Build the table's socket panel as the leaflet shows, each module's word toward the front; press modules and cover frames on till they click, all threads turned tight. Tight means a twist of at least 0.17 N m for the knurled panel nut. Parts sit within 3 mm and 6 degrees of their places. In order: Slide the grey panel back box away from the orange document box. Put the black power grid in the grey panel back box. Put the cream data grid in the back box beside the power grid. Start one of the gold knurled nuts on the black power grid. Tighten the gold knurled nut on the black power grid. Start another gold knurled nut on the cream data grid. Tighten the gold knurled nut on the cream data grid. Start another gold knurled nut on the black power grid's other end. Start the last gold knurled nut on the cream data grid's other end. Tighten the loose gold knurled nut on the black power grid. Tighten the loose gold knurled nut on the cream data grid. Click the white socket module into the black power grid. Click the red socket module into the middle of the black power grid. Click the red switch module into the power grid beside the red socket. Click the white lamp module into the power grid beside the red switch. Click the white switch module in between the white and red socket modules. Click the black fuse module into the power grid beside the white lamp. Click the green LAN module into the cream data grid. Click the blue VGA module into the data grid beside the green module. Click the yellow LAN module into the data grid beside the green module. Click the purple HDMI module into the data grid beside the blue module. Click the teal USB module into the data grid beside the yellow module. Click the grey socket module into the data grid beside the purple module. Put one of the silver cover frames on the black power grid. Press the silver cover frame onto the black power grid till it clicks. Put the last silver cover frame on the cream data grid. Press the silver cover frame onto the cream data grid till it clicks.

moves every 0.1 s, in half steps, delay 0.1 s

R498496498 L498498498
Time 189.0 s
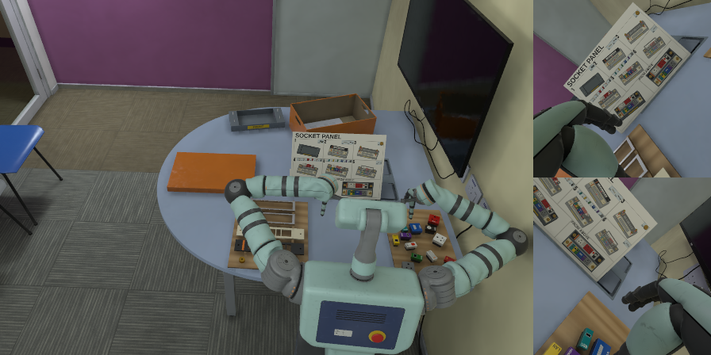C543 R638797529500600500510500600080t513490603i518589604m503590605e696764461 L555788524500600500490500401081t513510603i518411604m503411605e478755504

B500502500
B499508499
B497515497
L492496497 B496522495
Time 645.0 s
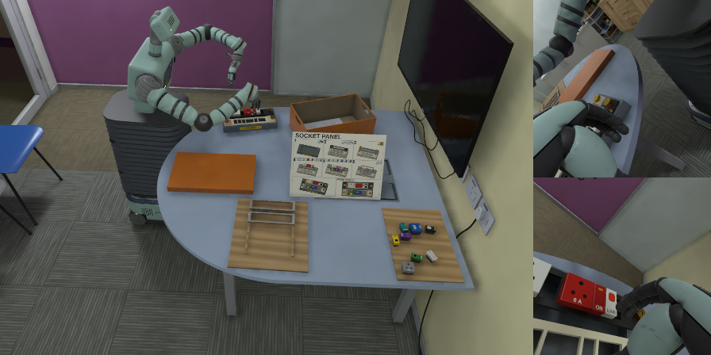C543 R488831737500600500536500593056t512505605i520573606m506573605e427804671 L454824801500600500525500597054t513494604i520428605m505427606e413782876

B481448512
B480444512
B479441513
B478438514
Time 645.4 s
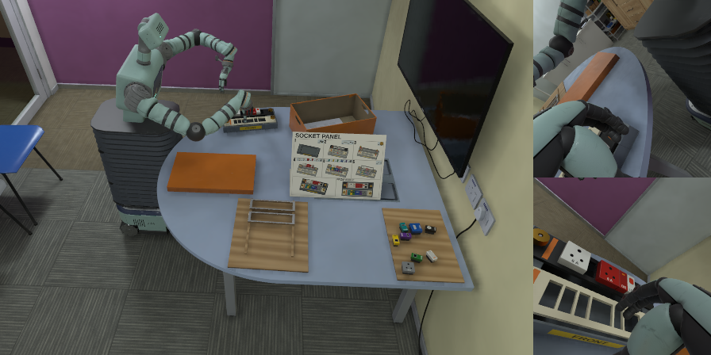C543 R476831717500600500532500595056t512505605i520573606m506573605e418804647 L440823779500600500521500598054t513494604i520428605m505427606e395782851

B477436515
B477434515
B476433515
B476433515
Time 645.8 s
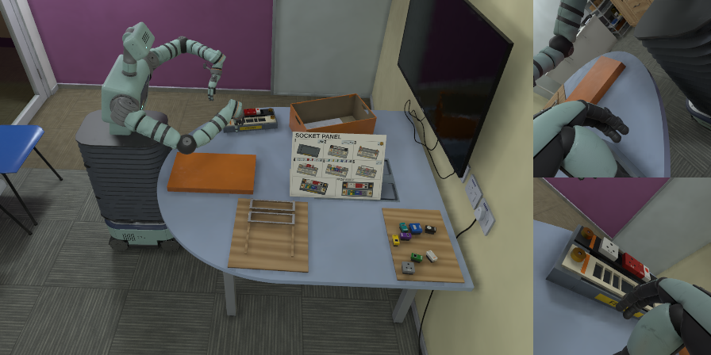C543 R467831698500600500528500596056t512505605i520573606m506573605e412804629 L428824759500600500517500598054t513494604i520428605m505427606e382782832

B476433515
B476433516
B477433516
B478435515
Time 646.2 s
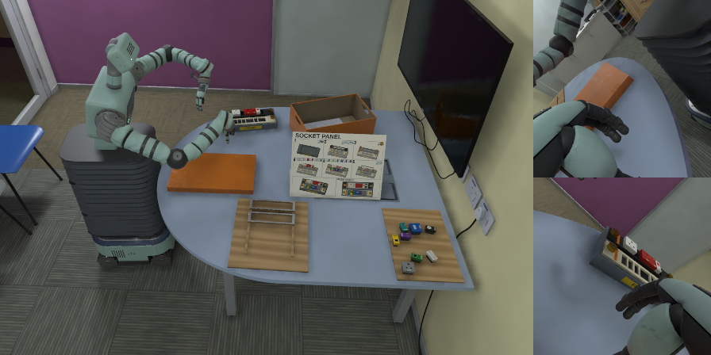C543 R457831675500600500523500597056t512505605i520573606m506573605e405804604 L415824734500600500512500599054t513494604i520428605m505427606e365782805

B478437514
B478440513
B480444513
B481447512
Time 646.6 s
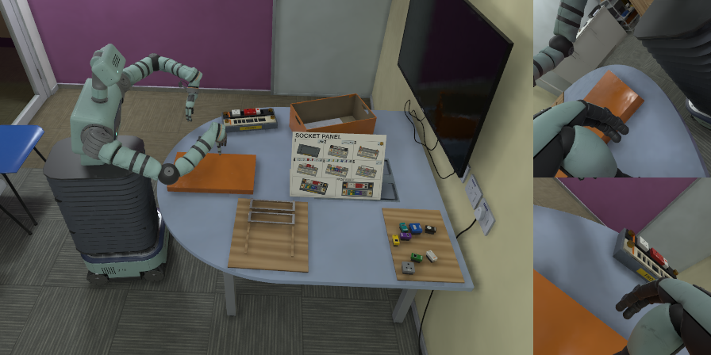C543 R448831654500600500519500598056t512505605i520573606m506573605e400804580 L404823710500600500508500600054t513494604i520428605m505427606e351782779

B482451511
B484456510
B486461509
B488466508
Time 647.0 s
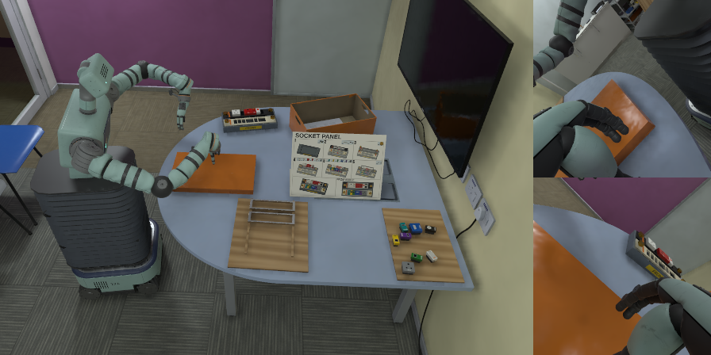C543 R443831637500600500516500599056t512505605i520573606m506573605e397804561 L396823692500600500505500600054t513494604i520428605m505427606e341782758

B490472506
B492478505
B494483504
B496490502
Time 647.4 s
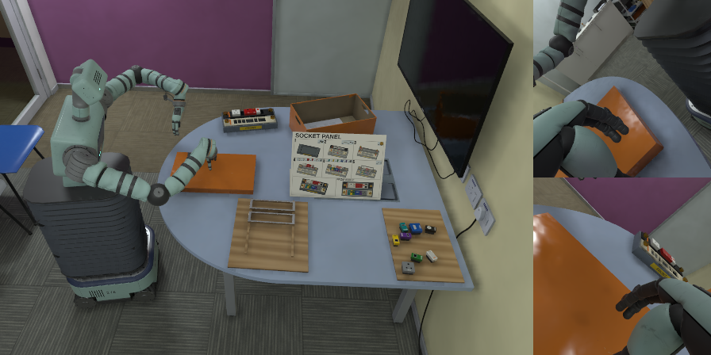C543 R440831628500600500514500599056t512505605i520573606m506573605e395804550 L393823682500600500503500600054t513494604i520428605m505427606e335782745

B498496501
B500497501
B502493502
B503487502
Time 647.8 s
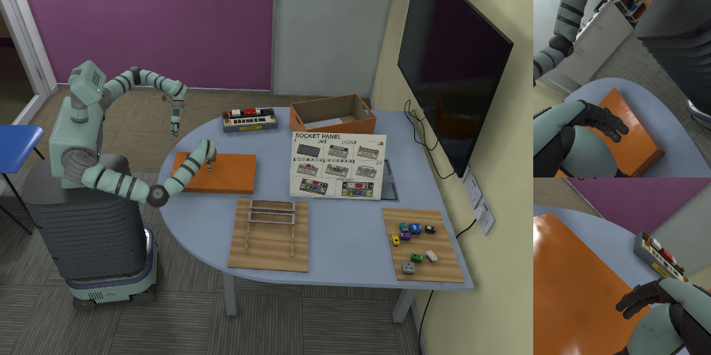C543 R440831626500600500513500599056t512505605i520573606m506573605e395804546 L392824681500600500503500600054t513494604i520428605m505427606e334782742

B503480503
B504475505
B505470506
B506464507
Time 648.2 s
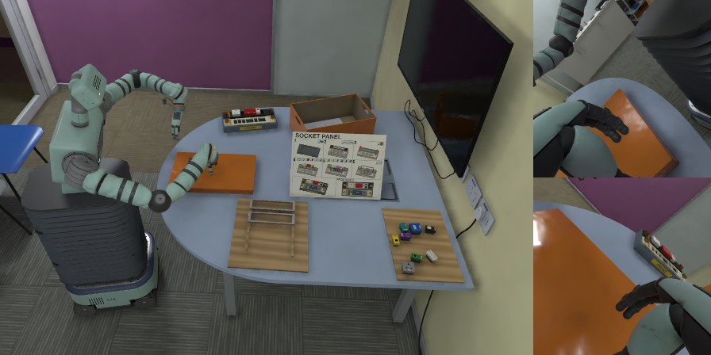C543 R443831617500600500512500599056t512505605i520573606m506573605e399804537 L394823671500600500501500600054t513494604i520428605m505427606e336782732

B507459508
B508454508
B508450509
B509446510
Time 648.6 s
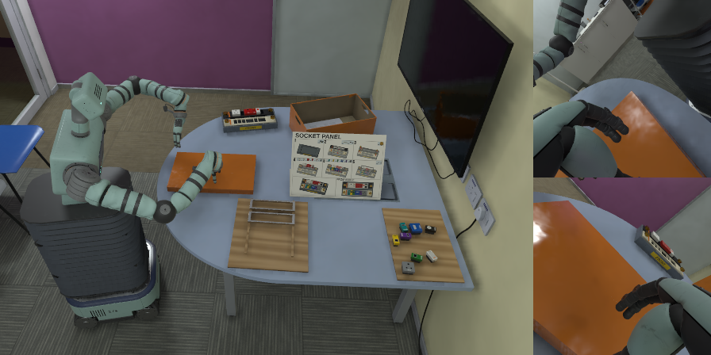C543 R448831604500600500510500600056t512505605i520573606m506573605e405804526 L399824657500600500499500600054t513494604i520428605m505427606e338782719

B510442511
B511439511
B511436512
B511433513
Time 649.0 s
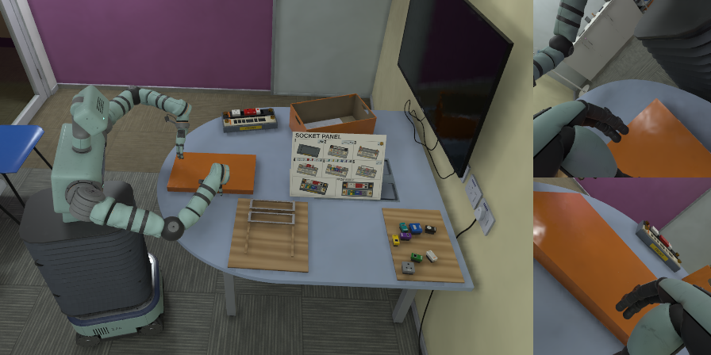C543 R456831585500600500506500600056t512505605i520573606m506573605e416804505 L405824635500600500496500600054t513494604i520428605m505427606e342782696

B512431513
B512430513
B512429513
B513429513
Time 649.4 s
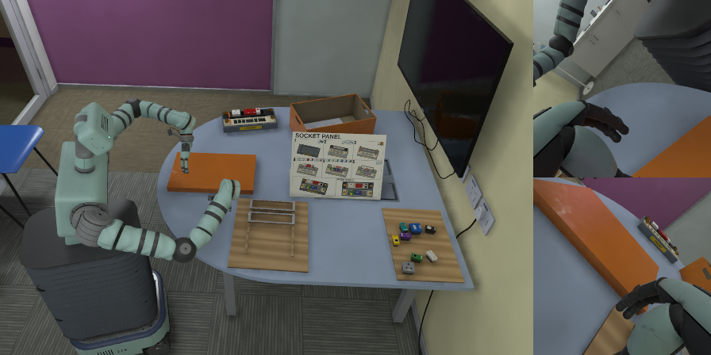C543 R467831562500600500502500600056t512505605i520573606m506573605e430804481 L414824610500600500492500600054t513494604i520428605m505427606e349782669

B513429513
B512429513
B512429513
B512431513
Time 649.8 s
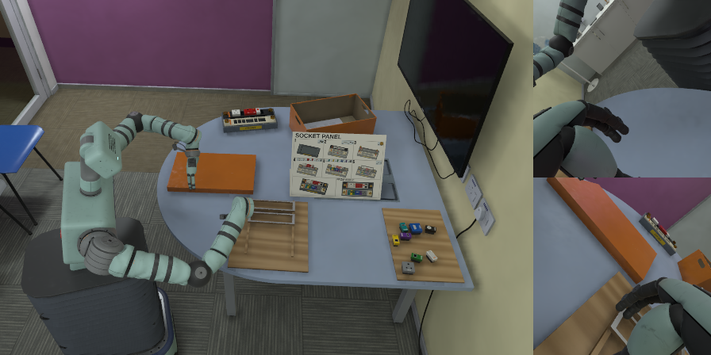C543 R479831539500600500498500600056t512505605i520573606m506573605e445804457 L424824585500600500488500599054t513494604i520428605m505427606e356782641

B512433513
B511436512
B510439511
B510442511
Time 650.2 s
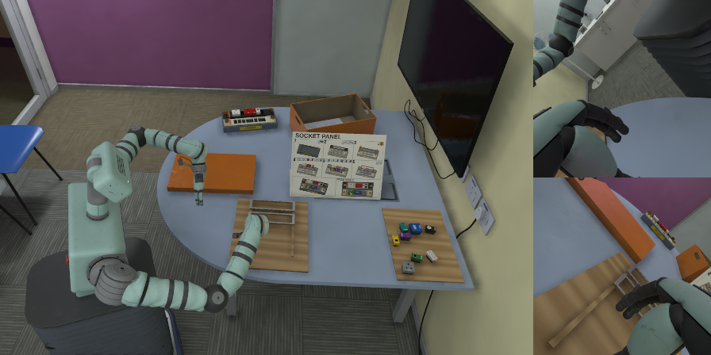C543 R493831515500600500494500600056t512505605i520573606m506573605e464804429 L436824559500600500483500599054t513494604i520428605m505427606e367782609

B510445510
B509449509
B507454509
B507458508
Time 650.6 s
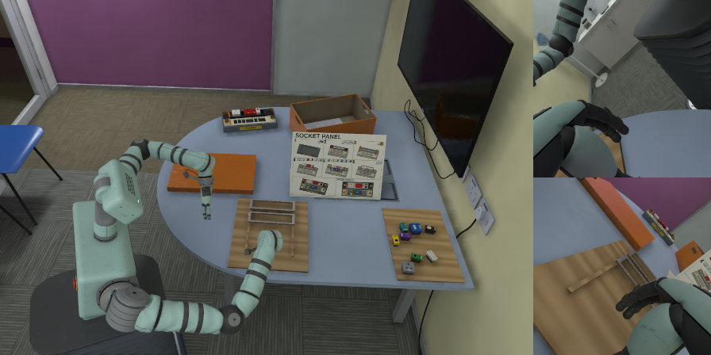C543 R503831499500600500491500600056t512505605i520573606m506573605e476804413 L445824542500600500480500598054t513494604i520428605m505427606e374782589

B506463507
B505469506
B504474505
B504479504
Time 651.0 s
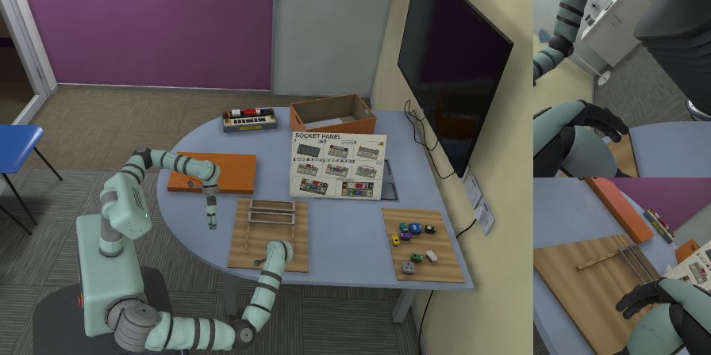C543 R509831490500600500489500599056t512505605i520573606m506573605e483804404 L450823532500600500479500598054t513494604i520428605m505427606e378782580

B503485503
B501491501
B501496500
B503498501
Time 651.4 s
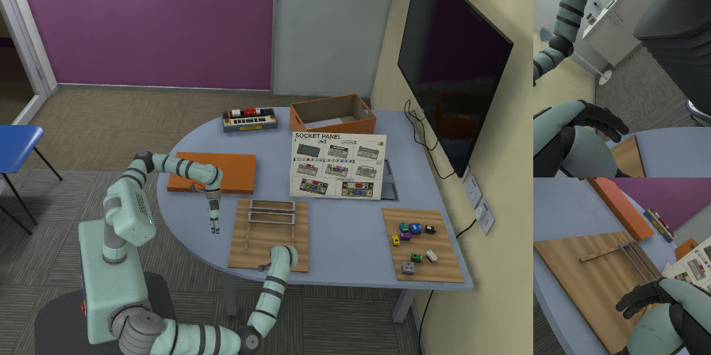C543 R511831486500600500489500599056t512505605i520573606m506573605e487804399 L452824527500600500478500598054t513494604i520428605m505427606e380782573

B507495503
B513491504
B518487505
B523483506
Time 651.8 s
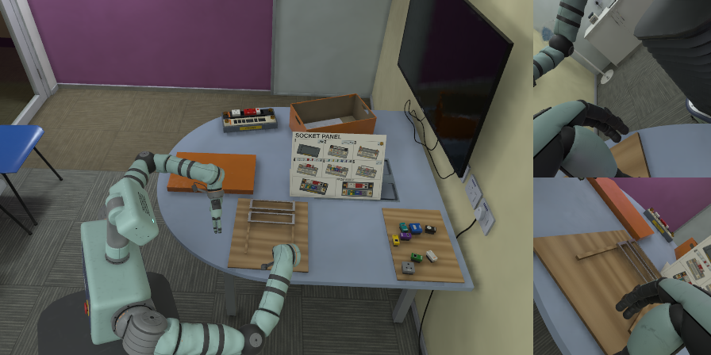C543 R515831487500600500488500599056t513505605i520573606m506573605e491804399 L455823527500600500477500597054t513494604i520428605m505427606e383782572

B528479507
B532476508
B536473509
B540470511
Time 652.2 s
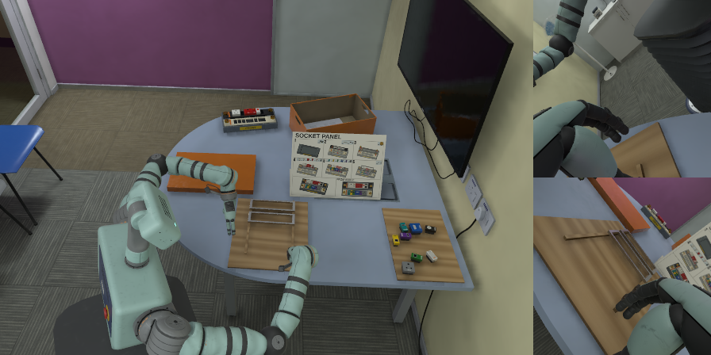C543 R530831486500600500486500599056t513505605i520573606m506573605e506804398 L469824525500600500475500597054t513494604i520428605m505427606e395783569

B544468512
B547465512
B550463513
B553461514
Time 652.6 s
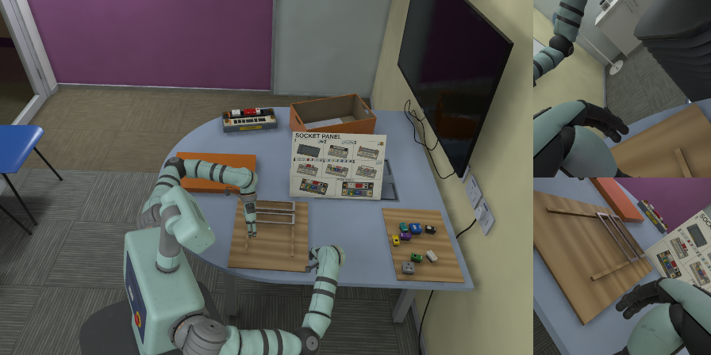C543 R552831486500600500482500598056t513505605i520573606m506573605e530804397 L490824523500600500472500596054t513494604i520428605m505427606e413783564

B555460515
B556459515
B557458515
B558458515
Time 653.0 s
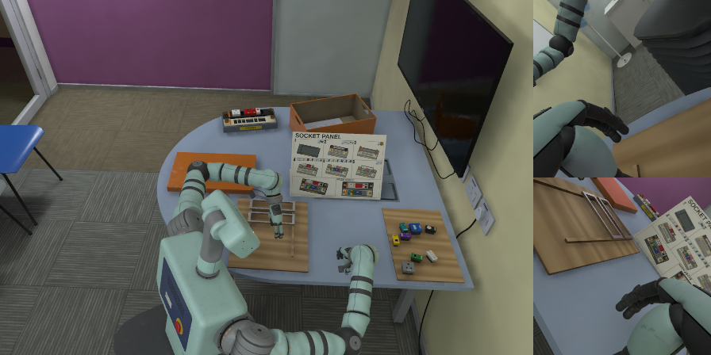C543 R579831487500600500478500597056t513505605i520573606m506573605e561804397 L515824521500600500467500594054t513494604i520428605m505427606e436782559

B558457515
B558457515
B558458515
B557459515
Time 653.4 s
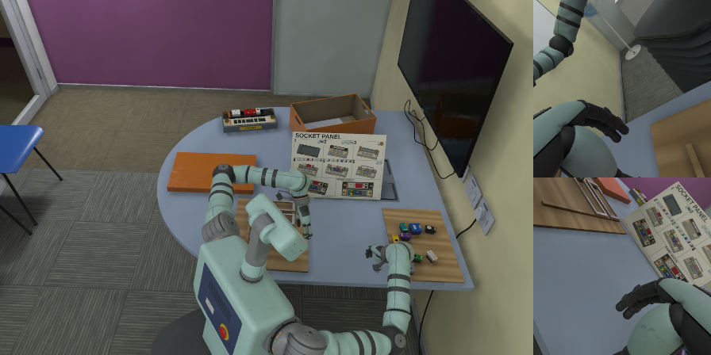C543 R607831490500600500473500596056t513505605i520573606m506573605e593804399 L542824521500600500463500593054t513494604i520428605m505427606e461782555

B554460515
B552461514
B550463513
B547466512
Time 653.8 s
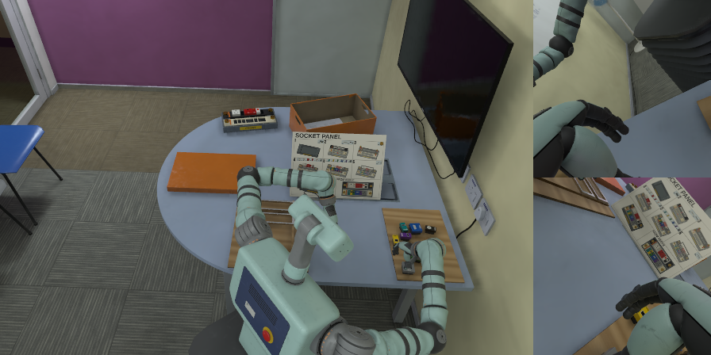C543 R633831493500600500469500595056t513505605i520573606m506573605e624804402 L567823521500600500459500591054t513494604i520428605m505427606e485782552

B543468511
B540470511
B536473510
B531477508
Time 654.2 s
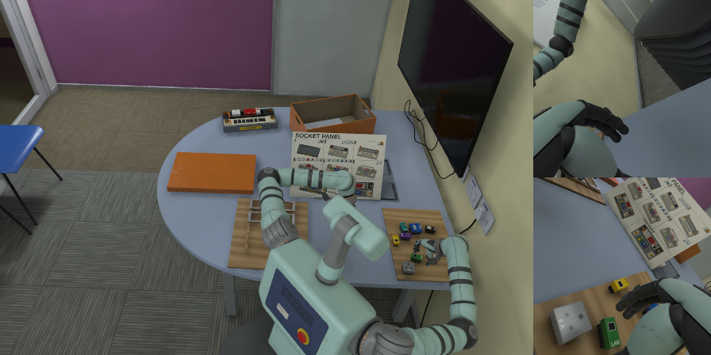C543 R654831497500600500465500594056t513505605i520573606m506573605e649804405 L586824522500600500456500590054t513494604i520428605m505427606e504782550

B527480507
B523483506
B517487505
B512491503
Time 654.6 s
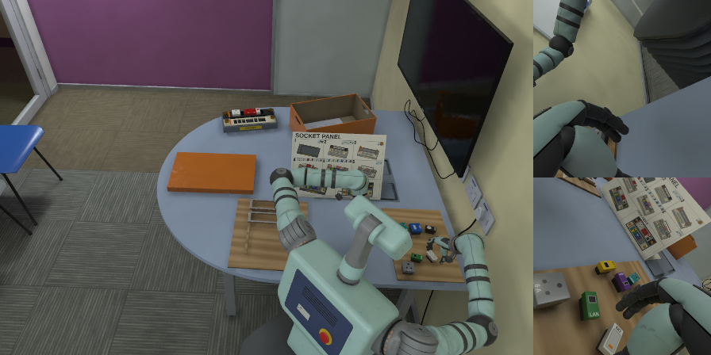C543 R666831499500600500464500593056t513505605i520573606m506573605e664804408 L598824524500600500454500589054t513494604i520428605m505427606e516782549

B507495502
hold
hold
hold
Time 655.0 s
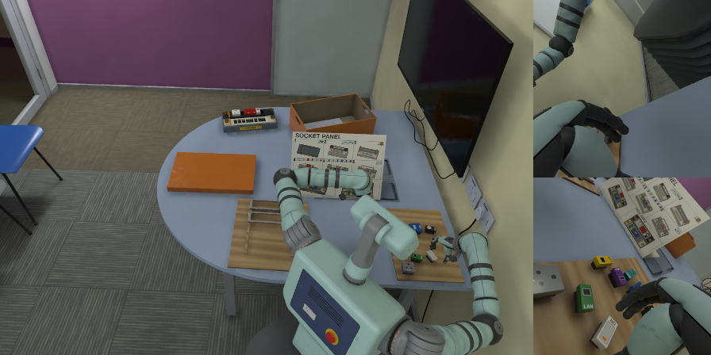C543 R669831500500600500463500593056t513505605i520573606m506573605e669804409 L601824524500600500453500588054t513494604i520428605m505427606e519782549

hold
hold
R503502512
R503508530
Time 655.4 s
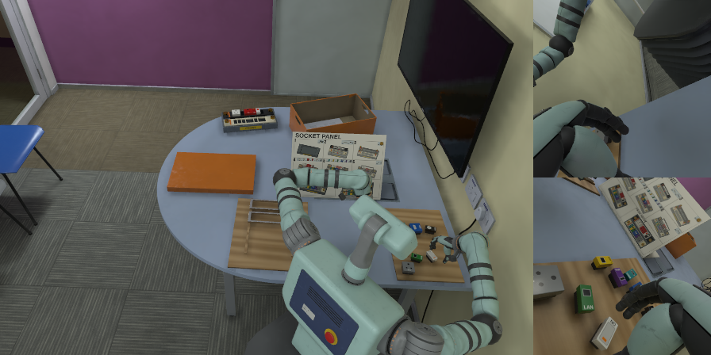C543 R669831501500600500463500593056t513505605i520573606m506573605e668804410 L601824524500600500453500588054t513494604i520428605m505427606e520782549

R502516540
R502522542
R503526532
R502526516
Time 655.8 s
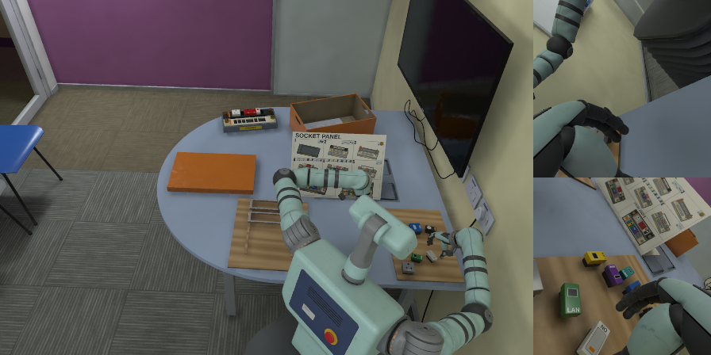C543 R669836509499600500463500593056t513505605i520573606m506573605e664803418 L600824524500600500453500588054t513494604i520428605m505427606e520782549

R500514504
R500502498
hold
R498496498500498500500
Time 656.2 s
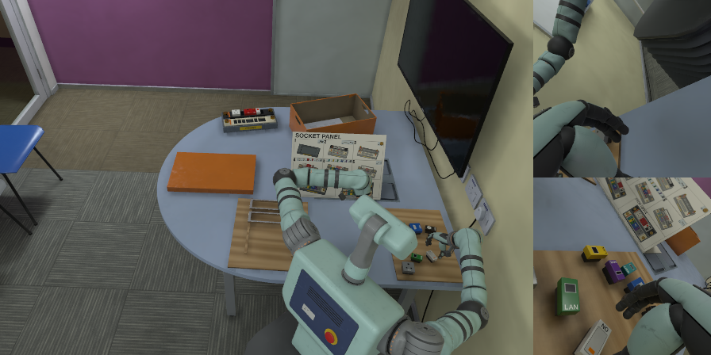C543 R670839511500600500463500593056t513505605i520573606m506573605e662804420 L600824524500600500453500588054t513494604i520428605m505427606e520782549

hold
hold
R498510496
R498522496
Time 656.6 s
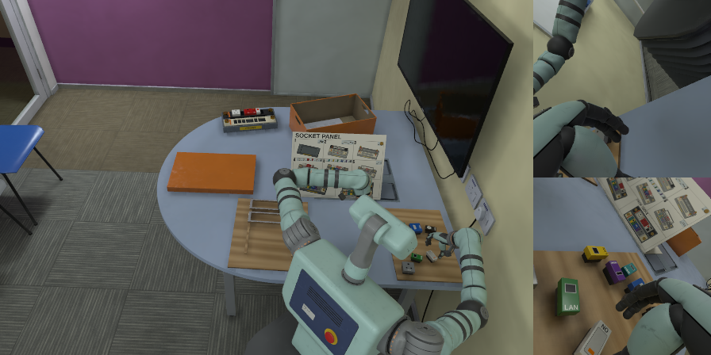C543 R670839511500600500462500593056t513505605i520573606m506573605e662804420 L600824524500600500453500588054t513494604i520428605m505427606e520782549

R500524496502502500500
R500522496t500503500i500498500m499497500
R498518496t500505500i500496500m499495500
R498516496i500496500m500495500
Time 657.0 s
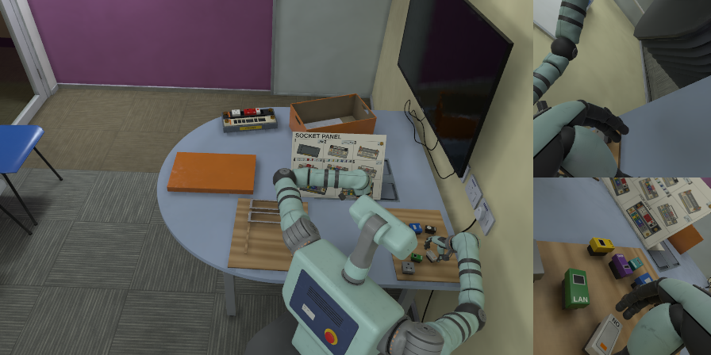C543 R670845511500600501463499593053t513506605i520572605m505572605e661806420 L600824524500600500453500588054t513494604i520428605m505427606e520782549

Rt500504500i500496500m500495500
Rt500504500i500495500m500495500
Rt500504500i500495500m500495500
Rt500504500i500495500m500495500
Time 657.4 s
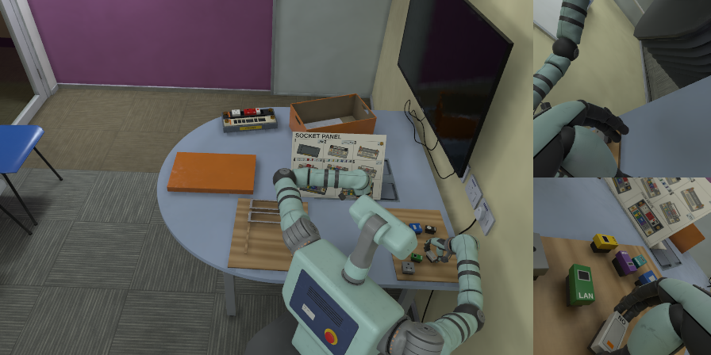C543 R670847511500600501463499593043t513511605i520567606m505566606e661808420 L600824524500600500453500588054t513494604i520428605m505427606e520782549

Rt500499500i500495500m500500499
Rt500508499i500497499m500496499
R498494498t502523496i499491498m500490497 Lt500499500
R498476498t503536489i498485496m499484495 Lt500494500i500503500m500503499
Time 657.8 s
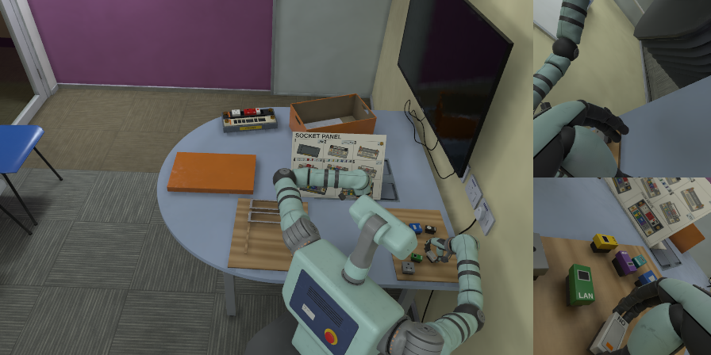C543 R670847511500600501463499593040t512511605i520564605m505564605e661808420 L600824524500600500453500588054t513494604i520428605m505427606e520782549

R498452496t504537488i498482496m499482494 Lt500499500i500501500m500501500
R499430492t504538487i498480495m499480493
R497418486500498500500t503537487
R494432463500494500500 Li500499500
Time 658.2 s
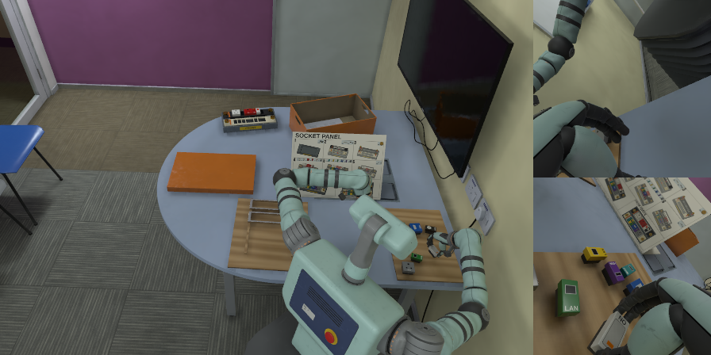C543 R670834510500600501463499593037t513513605i519563605m505563605e664802419 L600824524500600500453500588051t513492604i520429605m505428605e520782549

R490456437500490500500
R487476412500486500500
R485488396498484502500
R483492390498482502500
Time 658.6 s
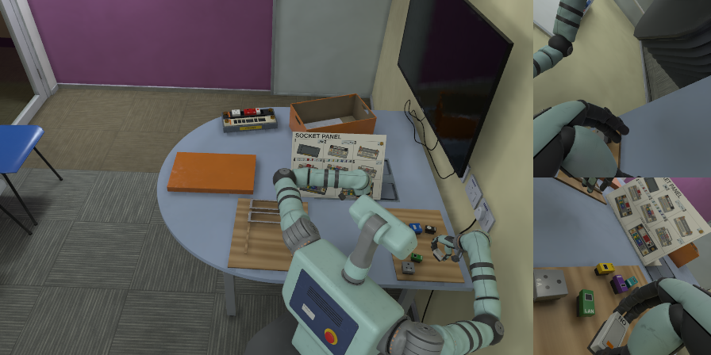C543 R667828495501600501455499590037t513513605i519563605m505563605e669803408 L601824524500600500453500588051t513493604i520429605m505428605e520782549

R483492390498482502500
R481494391498482502500
R483494392498482502500
R483492392498482504500
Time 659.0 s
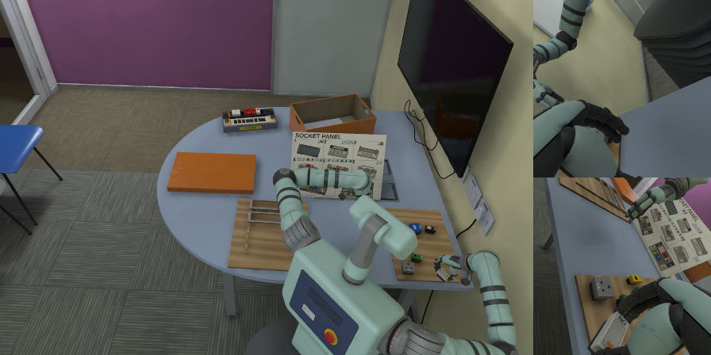C543 R663826469501600501443500582037t513513605i519563605m505563605e674805382 L600824524500600500453500588051t513493604i520429605m505428605e520782549

R483492390498482504500
R483492390498482502500
R483494392498484502500
R483494396498484502500e479484413
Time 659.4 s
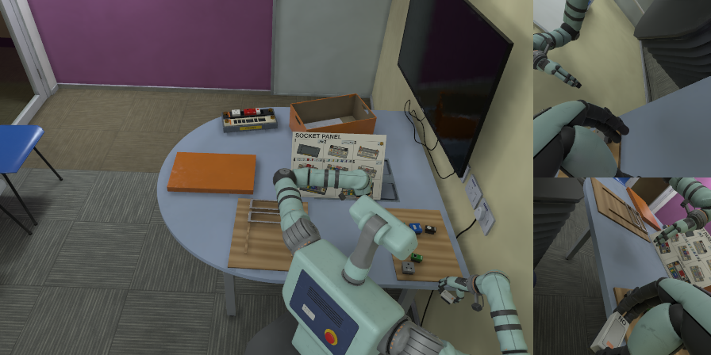C543 R660825448501600501434500575037t513513605i519563605m505563605e673803365 L601824524500600500453500588051t513493604i520429605m505428605e520782549

R482494402498484502500e474484419
R486494422498486502500
R491496447498490502500
R495498471
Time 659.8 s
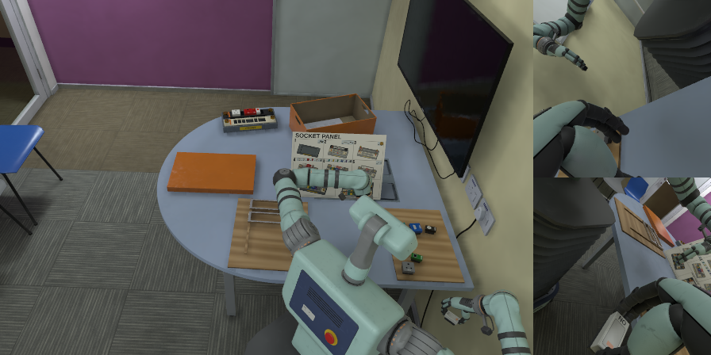C543 R657824430501600501427500568037t513513605i519563605m505563605e667799347 L601823524500600500453500588051t513493604i520429605m505428605e520782549

hold
hold
Rt502538486i499481495
R498496498
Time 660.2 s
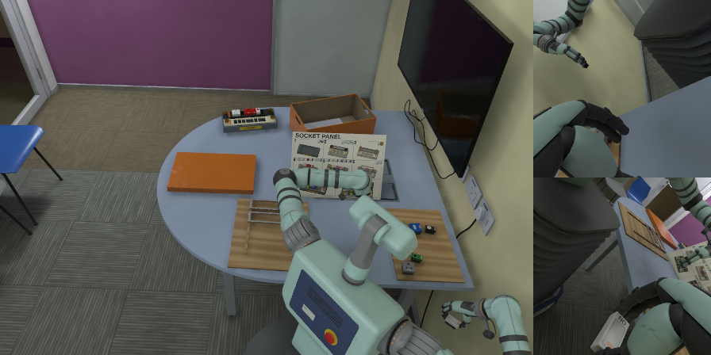C543 R657824428500600500426500567037t513513605i519563605m505563605e666797344 L601824524500600500453500588051t513493604i520429605m505428605e520782549

hold
B501500495
B504500481
B507499464
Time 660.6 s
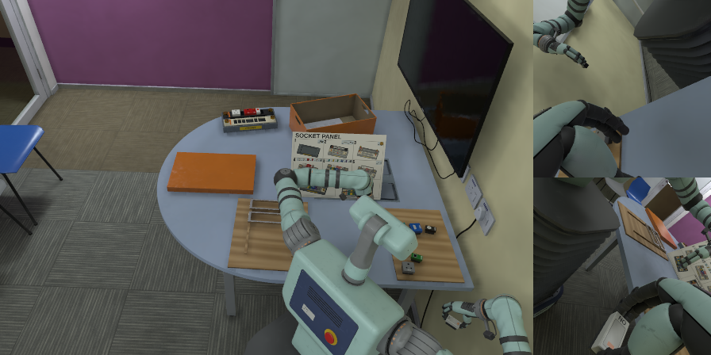C543 R657823426500600500427500568037t512513605i520563605m505563605e666797343 L602823523500600500454500589051t513493604i520429605m505428605e521782550

B510499450
B511499444
B511499446
B509499456
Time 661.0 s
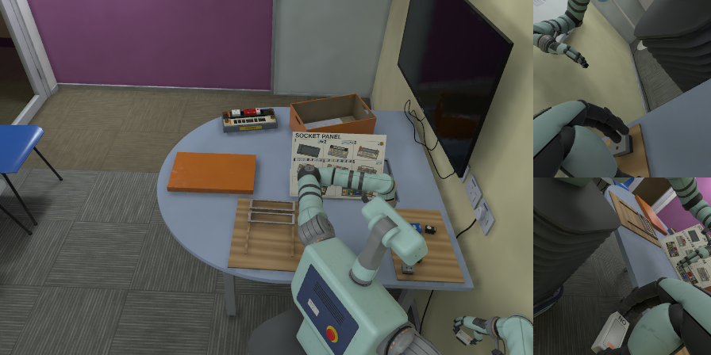C543 R662824412500600500438500579037t512513605i520563605m505563605e659797330 L622824516500600500468500595051t513493604i520429605m505428605e543783554

B505500472
hold
hold
hold
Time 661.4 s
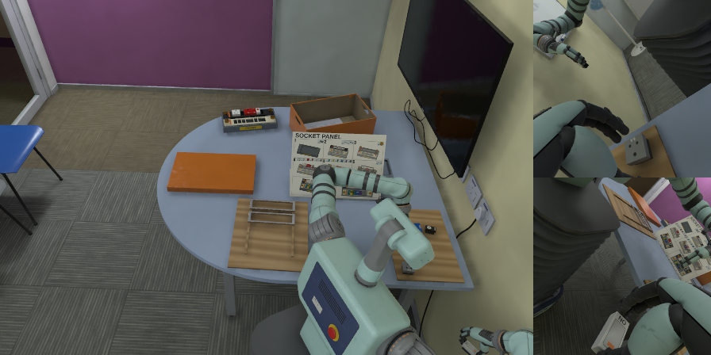C543 R663824405500600500444500583037t512513605i520563605m505563605e653797321 L631823512500600500475500597051t513493604i520429605m505428605e558782555

hold
hold
hold
hold
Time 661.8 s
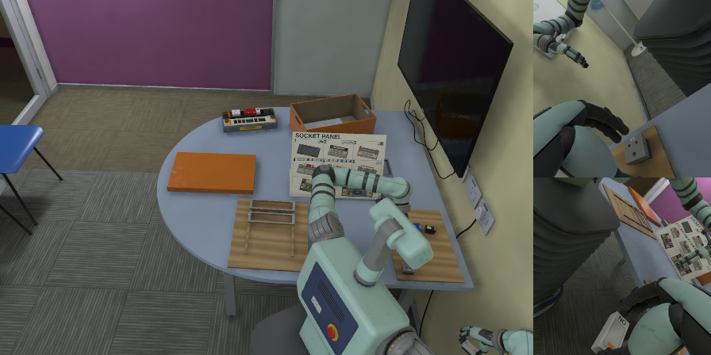C543 R663824405500600500444500583037t512513605i520563605m505563605e653797322 L631824512500600500475500597051t513493604i520429605m505428605e558782555

L511500509500492500500
L528504521500480500500
L549508535500470500500
L564510547500460500500
